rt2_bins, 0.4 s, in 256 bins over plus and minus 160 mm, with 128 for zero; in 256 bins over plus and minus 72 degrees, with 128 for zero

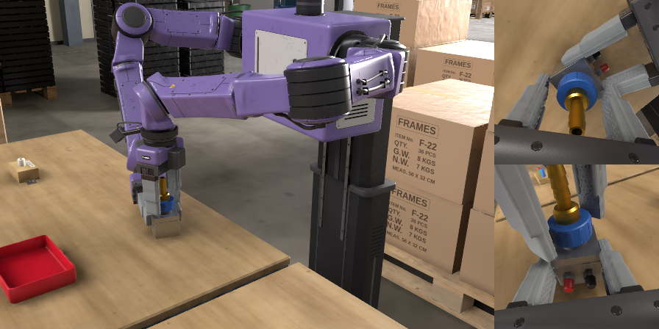R 449 60 32, 20 95 -26, 98 -20 0, 50. L 453 76 69, 0 0 -100, -83 -56 0, 62. Base. Camera 823 985 520, -49 -79 -36, -85 53 0

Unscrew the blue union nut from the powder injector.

0 128 128 128 128 128 128 149 128 128 128 128 128 128 180 128 128 128
